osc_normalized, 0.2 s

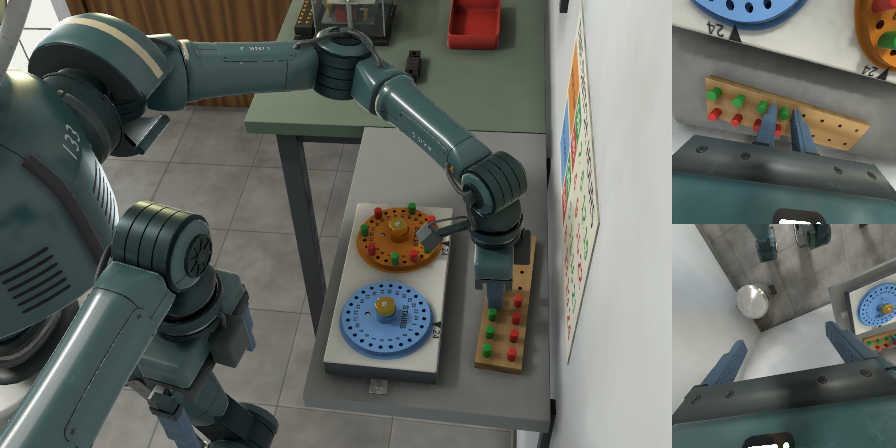R 344 -92 247, 0 0 -100, 0 100 0, 110. L 546 271 33, 6 1 -100, -19 98 0, 20. Base. Camera 653 -405 885, -31 62 -72, 93 36 -9

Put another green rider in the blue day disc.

[0.000, 0.000, 0.000, 0.000, 0.000, 0.000, -1.00, 0.001, 0.001, -0.021, 0.000, 0.000, 0.000, 0.64, 0.000, 0.000, 0.000]
